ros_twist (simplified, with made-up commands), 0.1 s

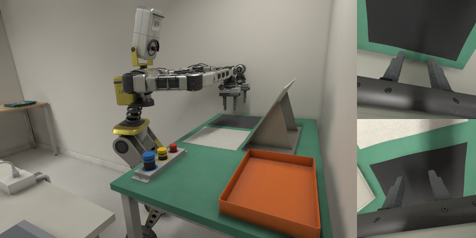R 529 26 106, 0 0 -100, -92 38 0, 45. L 613 228 110, 0 -1 -100, -93 38 0, 45. Base. Camera 444 -1158 366, -18 95 -25, 98 17 -7

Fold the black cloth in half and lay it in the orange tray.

right_twist: {linear: {x: -0.001, y: 0.001, z: -0.163}, angular: {x: 0.00, y: 0.00, z: 0.00}}
right_gripper: {position: 0.045}
left_twist: {linear: {x: 0.005, y: 0.006, z: -0.160}, angular: {x: 0.00, y: 0.01, z: 0.06}}
left_gripper: {position: 0.045}
cmd_vel: {linear: {x: 0.000, y: 0.000}, angular: {z: 0.00}}
